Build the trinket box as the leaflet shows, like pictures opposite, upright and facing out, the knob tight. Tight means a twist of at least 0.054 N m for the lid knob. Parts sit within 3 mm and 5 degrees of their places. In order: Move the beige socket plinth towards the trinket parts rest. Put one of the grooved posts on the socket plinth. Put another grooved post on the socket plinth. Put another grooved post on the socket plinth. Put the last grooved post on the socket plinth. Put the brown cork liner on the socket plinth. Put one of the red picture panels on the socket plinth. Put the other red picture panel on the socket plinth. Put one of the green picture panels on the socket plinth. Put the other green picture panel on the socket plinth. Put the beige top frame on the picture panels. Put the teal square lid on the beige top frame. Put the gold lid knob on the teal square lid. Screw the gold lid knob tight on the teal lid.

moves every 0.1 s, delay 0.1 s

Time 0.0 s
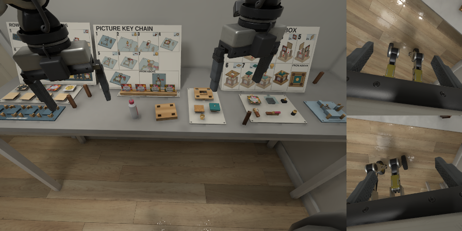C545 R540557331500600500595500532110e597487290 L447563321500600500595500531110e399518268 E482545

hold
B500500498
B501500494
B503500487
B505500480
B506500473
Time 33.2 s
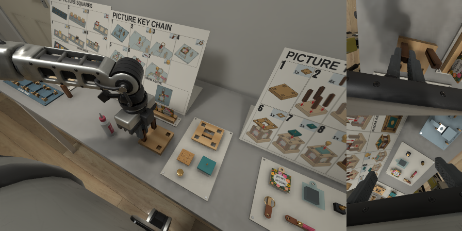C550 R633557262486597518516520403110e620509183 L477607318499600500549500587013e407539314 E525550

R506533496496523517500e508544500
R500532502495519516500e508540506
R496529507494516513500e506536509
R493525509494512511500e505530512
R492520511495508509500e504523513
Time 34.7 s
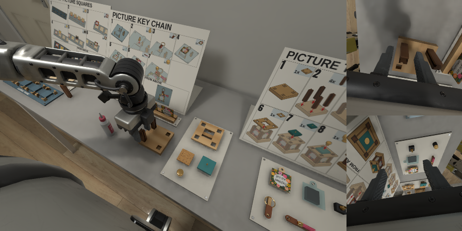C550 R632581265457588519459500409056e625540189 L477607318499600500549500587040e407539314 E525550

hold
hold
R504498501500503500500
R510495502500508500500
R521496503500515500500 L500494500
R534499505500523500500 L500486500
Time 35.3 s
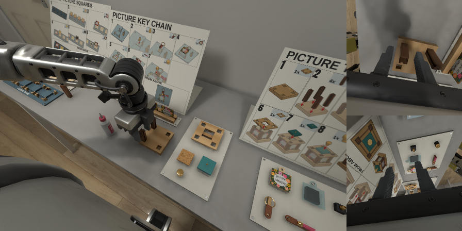C550 R634580265458588521454500411040e625540189 L477607318499600500549500587040e407539314 E525550

R545503506500529500500 L499476501500499500500
R550506507501532500500 L497466503500497500500
R551508507501533499500 L487466510500495500500
R552509507500533499500 L473472521500494500500
R552511506500533500500 L463480529500494500500
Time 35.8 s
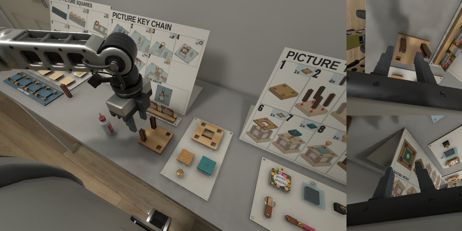C550 R658582268475588540415500447040e625542191 L475593320500600500545500589040e403535311 E525550

R551514506500533500500 L460486532500493500500
R544520504500532499500 L460490533500493500500
R533527503500529499500 L459492533500493500500
R520527502499522499500 L460494532500494500500
R509521503499513499500 L463496529500494501500
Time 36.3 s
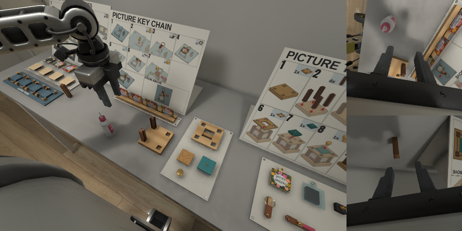C550 R682591271501588547400499503040e626547199 L453585336500600500533500594040e392532298 E525550

R502512503500506499500 L472500523501495501500
R500505501 L482504514501497500500
L491505507500498500500
hold
hold
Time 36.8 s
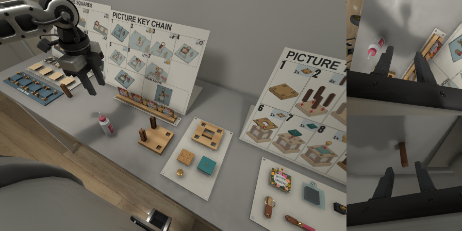C550 R684597272508588546401500516040e626549199 L440586347500600500526500597040e389532295 E525550

hold
hold
hold
R501506504
R501513507500501500500
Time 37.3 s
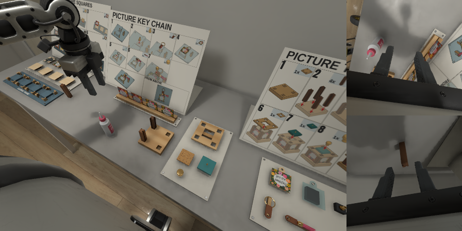C550 R684598272508588546401500516040e626549199 L440586347500600500526500597040e390532295 E525550

R501518510
R501520510
R501517509
R501511506
R501505503
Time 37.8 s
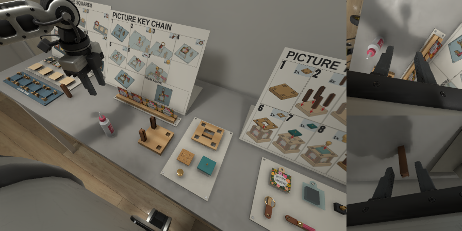C550 R685607277508588546401500517040e625554205 L440586347500600500526500597040e389532295 E525550

R500502501
hold
hold
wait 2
R500500500500500500468
hold
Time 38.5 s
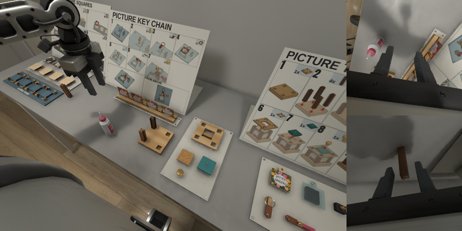C550 R685608277508588546401500517040e625554206 L440586347500600500526500597040e389532295 E525550

hold
hold
R500495499
R499487497500499500500
R496475495500497500500
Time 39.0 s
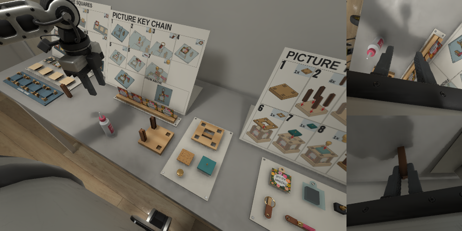C550 R685606277508588546401500516013e625553205 L440586347500600500526500597040e389532295 E525550

R490463494500494500500
R480459493500492500500
R466464492500491501500
R455472494500491501500
R449480496500491501500
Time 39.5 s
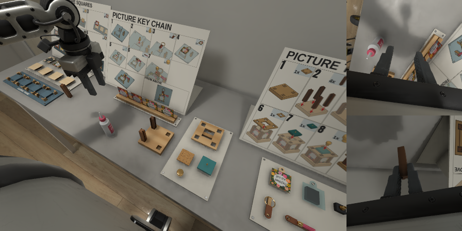C550 R676589274503588547400501506013e626545195 L440586347500600500526500597040e389532295 E525550

R445486499500491501500
R443489500500491501500
R443492501500491501500
R444494503500491501500
R444496504500491501500
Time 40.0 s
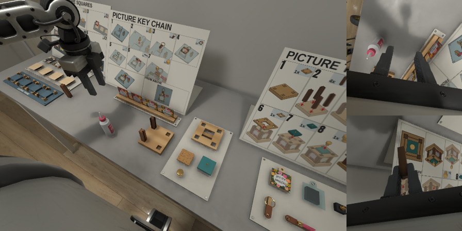C550 R644580273495588546401501488013e622523180 L440586347500600500526500597040e390532295 E525550

R444497505500491501500
R444496506501491501500
R444496506501491501500
R444497507500491500500
R444499508500491500500
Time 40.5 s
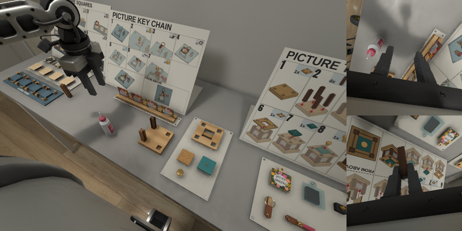C550 R616578275487588545404500473013e621520179 L440586347500600500526500597040e390532295 E525550

R445499508500491501500
R445499508500491501500
R446499509500492500500e507559537
R446499510500492500500
R445499511500491500500
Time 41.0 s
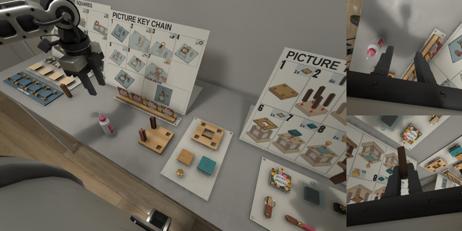C550 R586578279480588543409500458013e625543191 L440586347500600500526500597040e389532295 E525550

R445500511500491500500
R445501512500491500500
R445501512500491501500
R445501512500491501500
R446501513500491501500
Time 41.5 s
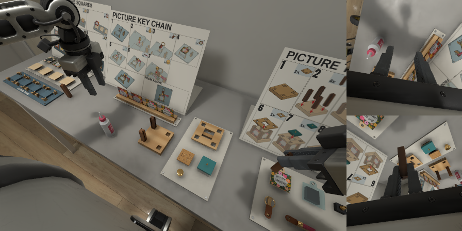C550 R556578285473588539418500443013e619564224 L440586347500600500526500597040e389532295 E525550

R446502514500491500500
R447503515500491500500
R447503515500491500500
R447504516500492501500
R448505517501492501500
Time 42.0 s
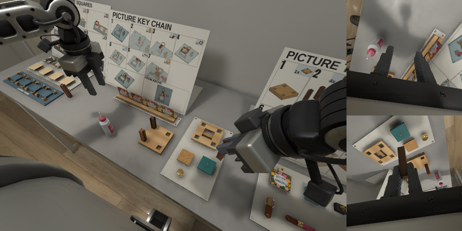C550 R526579293468589533429500430013e601569253 L440586347500600500526500597040e390532295 E525550

R449507519501491501500
R450510521500491501500
R452514523500491501500
R460521524500492501500e468505511
R471530523501492501500
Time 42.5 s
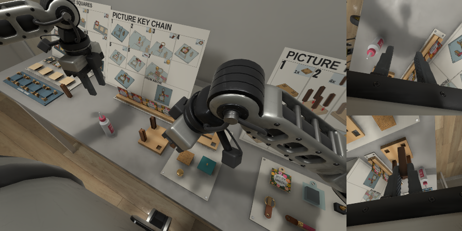C550 R498584303462589527441500419013e580569269 L440586347500600500526500597040e390532295 E525550

R483533517501493501500 L500500500
R493529510500495501500
R499522505500497501500
R500517502500498500500
R500511501
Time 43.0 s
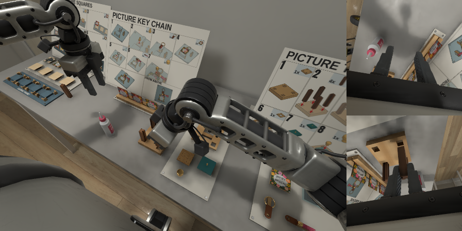C550 R489599310459588523450500413013e574573268 L440586347500600500526500597040e390532295 E525550

hold
hold
R500500500
hold
R500501500
R500503500
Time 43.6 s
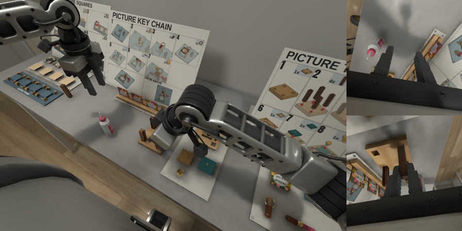C550 R489602311459588523451500413013e574574268 L440586347500600500526500597040e389532295 E525550

R500505500
R500505500
R500505500
R500505500
R500506500
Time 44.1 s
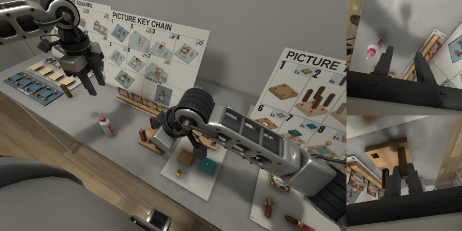C550 R489605311459588523451500413013e574575267 L440586347500600500526500597040e389532295 E525550

R500506501
R500504501
hold
R500501500
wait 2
R500501500500500500527
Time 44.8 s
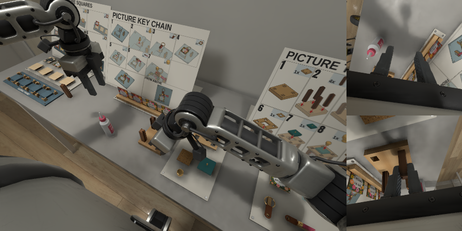C550 R489607311459588523451500413013e574576266 L440586347500600500526500597040e389532295 E525550

hold
hold
hold
L497498502
L491495505
R502495499 L480495510
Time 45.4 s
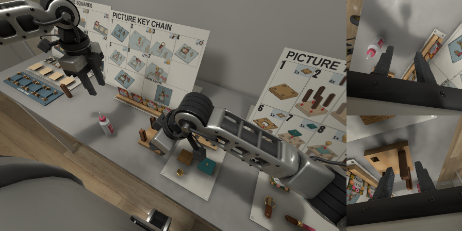C550 R489607311459588523451500413040e574576266 L439585347500600500526500597040e389532295 E525550

R505488497 L468499516
R509479496 L459503520
R510470495499500498500 L454505522
R520469492498500496500 L453506523
R534473489497500494500 L452507524501500501500
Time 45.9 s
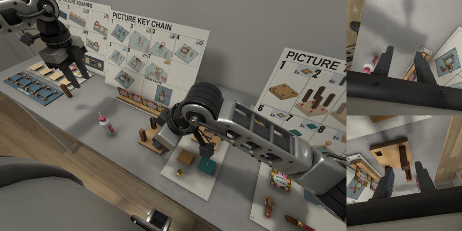C550 R492598309460589523451500413040e576572268 L422585356500600499526500597040e388532292 E525550

R546481487496500493500e527489494 L453508524
R551487485495500493500e530492489 L454509523
R553492484495500492500 L456512522
R553494484495500492500 L461516520e510502516
R553495485495500492500e538479482 L473518514e510501514
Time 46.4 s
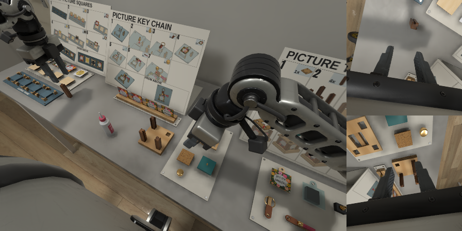C550 R519588301473595516451501413040e595564262 L394591369500600500526500597040e392533298 E525550

R554496485495499492500e539476479 L487518507
R555496484495499492500e539473475 L497513503
R554496484495500493500e534476472
R553497484495500493500
R553497484495500492500e526482468 L500500500
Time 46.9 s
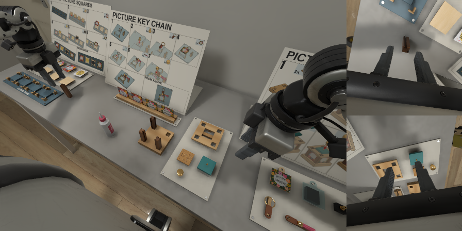C550 R546585294485598509451500413040e611554252 L389598372500600500526500597040e393533301 E525550

R552497484496500492500e523478468
R549498486496500493500e519482469
R539501489496500494500
R525505493
R513505496499500498500
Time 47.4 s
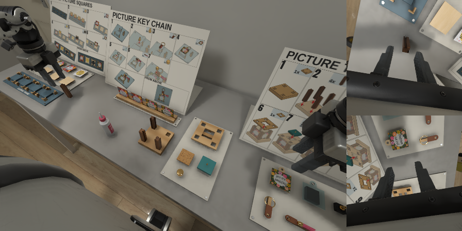C550 R572584286498600501452500413040e623545235 L389598372500600500526500597040e393533300 E525550

hold
R501501500
hold
hold
L501506501500501500500
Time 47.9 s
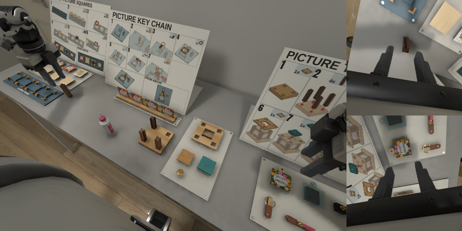C550 R575586285499600500452500412040e623545233 L389598372500600500526500597040e393533300 E525550

L501513503
L501518503500501500500
L501519501
L500516500
L500511500
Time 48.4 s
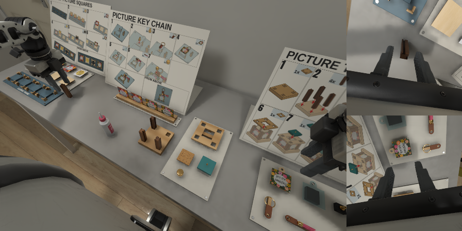C550 R575586285499600500452500413040e623545233 L389606373500600500527500596040e395535302 E525550

L500506500
L500502500
hold
hold
L500499500500500500468
hold
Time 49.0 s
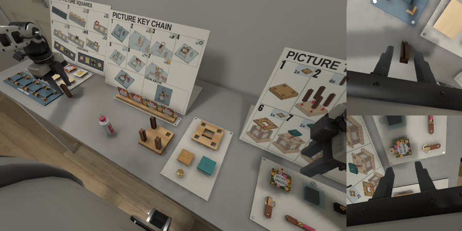C550 R575586285499600500452500413040e623545233 L389608373500600500527500596040e395536303 E525550

L500500500
hold
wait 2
L500496500
L500488500500498500500
L501475500500495500500
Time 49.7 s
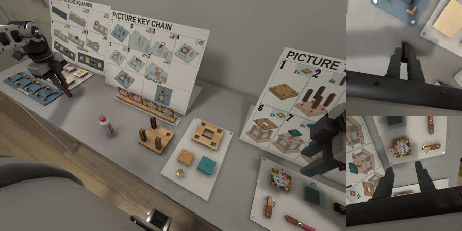C550 R575586285499600500452500413040e623545233 L389606373500600500527500596013e395536303 E525550

L504462499500491500500
L511457494500488500500
L522460489500487500500
L534467484499487500500
L542476481499486499500
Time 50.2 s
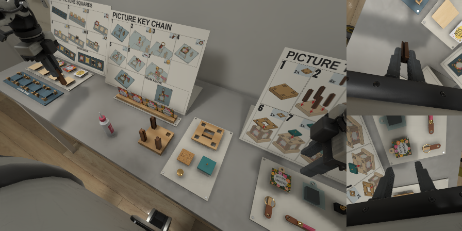C550 R575586285499600500452500413040e623545233 L398585369499600501505499600013e390532297 E525550

L546485479499486499500
L548490478499486499500
L549493477499486500500
L549496477500486500500
L549498477500486499500
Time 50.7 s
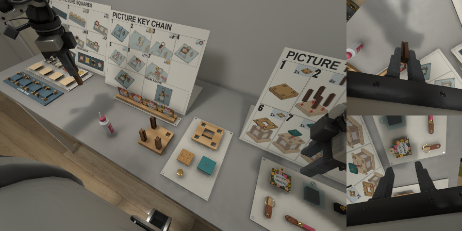C550 R575586285499600500452500413040e623545233 L421579358499600501481499598013e389531294 E525550

L549498477499486499500
L550499477499487499500
Re500501500 L550500477499487499500e510497515
L549501477499486499500
L548501477500485499500
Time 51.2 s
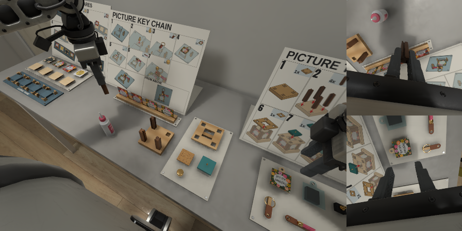C550 R575586285499600500452500413040e623545233 L451578345500600500454500589013e394530301 E525550

L548503477500486500500
L548503477499486500500
R500500500 L548505477499486500500
L548507478500486499500
L548510478500486499500e533499524
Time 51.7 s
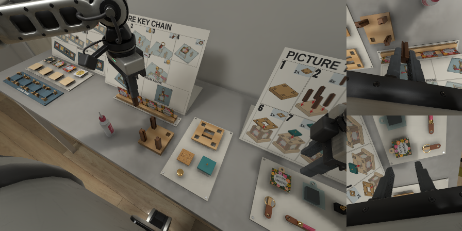C550 R575586285500600500452500413040e623545233 L475580333499600500435500576013e404531312 E525550

L546514478500486500500
L540522481500486500500
L531533486500486499500
L520536491500488499500
L509532495500491500500
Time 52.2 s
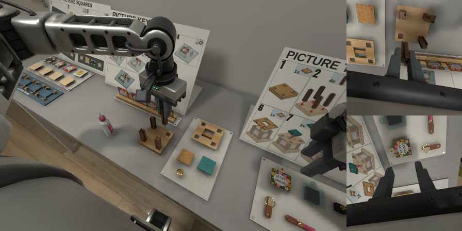C550 R575586285500600500452500413040e623545233 L496593324500600500417500556013e423534324 E525550

L502524499500494500500
L500517500500496499500
L500510500
L499504500
hold
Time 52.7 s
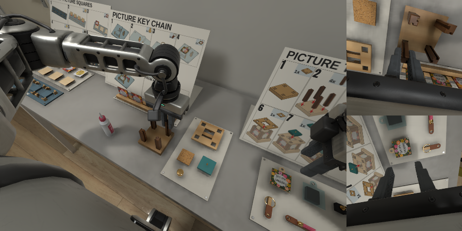C550 R575586285499600500452500413040e623545233 L497603323500600500413500549013e426539325 E525550

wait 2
L500501500
L500502500
L500504500500499501500
L500505500
L500505499500500500500
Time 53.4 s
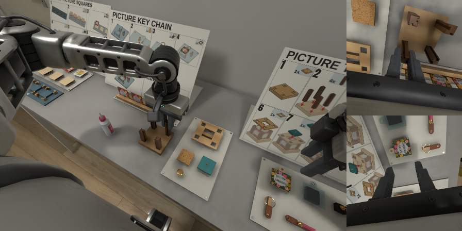C550 R575586285499600500452500413040e623545233 L497604323499600500413500548013e426540325 E525550

L500505500
L500505500
L500506500
L500504500
L500502500
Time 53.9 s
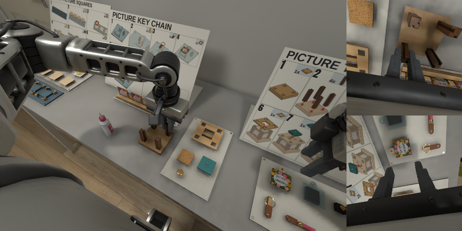C550 R575586285499600500452500413040e623545233 L497607323500600500413500549013e426541325 E525550

hold
hold
L500500500
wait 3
L500500500500500500540
L500500500500500500540
L500500500500500500540
L500500500500500500512
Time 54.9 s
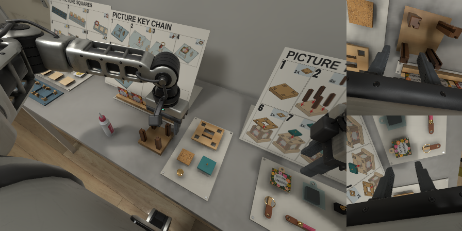C550 R575586285499600500452500413040e623545233 L497607323500600500413500549056e426541325 E525550

hold
hold
L500497500
L500489500
L503482496
L509480487
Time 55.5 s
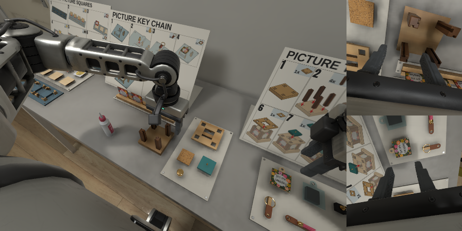C550 R575586285499600500452500413040e623545233 L497603323500600500413500549064e426540325 E525550

L517484475
L525493464
L528506460
L524520466
L516527476
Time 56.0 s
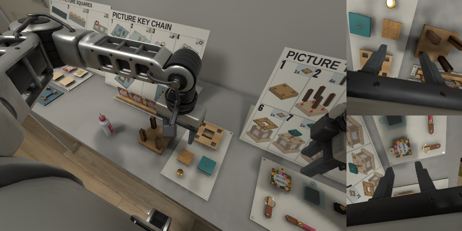C550 R575586285499600500452500413040e623545233 L509600306500600500413500549064e442542329 E525550

L507525489
L502518497e503507499
L500508500e500501500
hold
hold
